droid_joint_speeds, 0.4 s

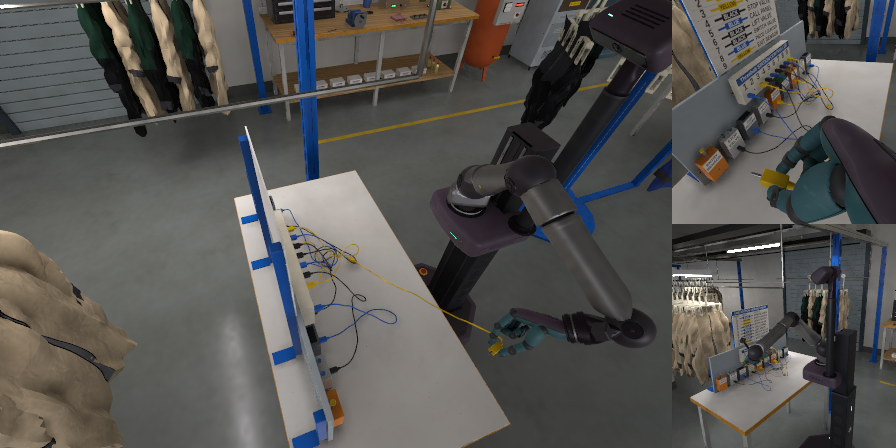R joints -63 46 29 67 113 -107 6, 345 484 359, 70 15 -69, 21 -98 -1, 4, tips 15 34 124, 16 61 125, 7 45 64, -10 43 57, -21 41 52. Torso joints 763. Base. Camera 792 602 1087, -23 -61 -76, -94 34 1

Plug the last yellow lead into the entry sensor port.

[0.01, -0.09, 0.01, 0.08, 0.01, -0.03, 0.01, 1.00, 0.000, 0.000, 0.000, 0.000, 0.000, 0.000, 0.000, 0.000, 0.000, 0.000, 0.000, 0.000, 0.000, 0.000, 0.000, 0.000, 0.000, 0.000, 0.000]
